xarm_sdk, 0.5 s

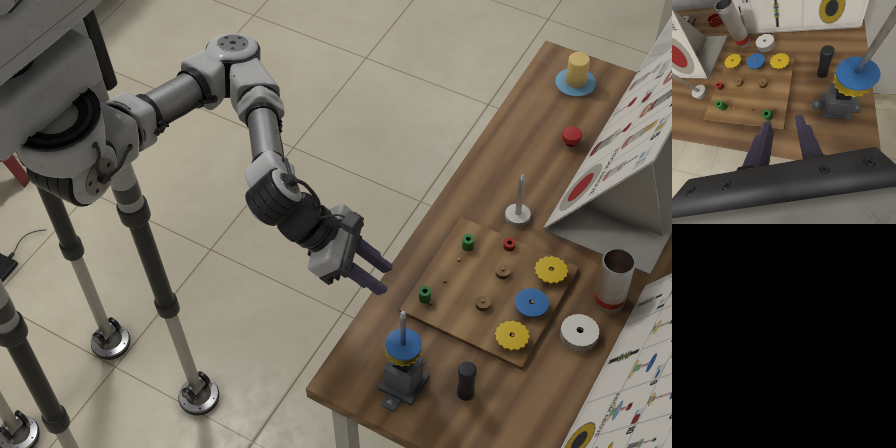R 664 192 118, 63 28 -72, 41 -91 0, 32. Camera 1260 -590 1528, -40 46 -79, 80 60 -5
arm.set_servo_cartesian([663.7, 192.2, 118.1, -179.8, -44.1, 23.9])
arm.set_gripper_position(246)

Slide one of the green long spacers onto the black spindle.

arm.set_servo_cartesian([689.5, 250.0, 75.6, -179.7, -43.8, 24.6])
